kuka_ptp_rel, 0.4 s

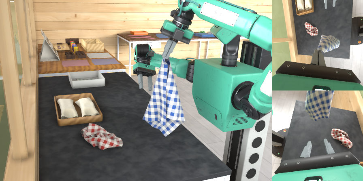R joints 95 62 -70 131 -67 66 -33, 427 -130 209, 13 64 -76, 94 16 29, 44. L joints 153 40 -106 103 132 -86 137, 456 138 430, 30 -21 -93, -91 23 -35, 2. Torso joints 494. Base. Camera 905 1086 649, -31 -89 -33, -95 32 2

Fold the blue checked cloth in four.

L: PTP_REL {A1 0.02, A2 0.00, A3 0.03, A4 0.04, A5 0.02, A6 0.00, A7 0.05}
L: GRIP(1.0)
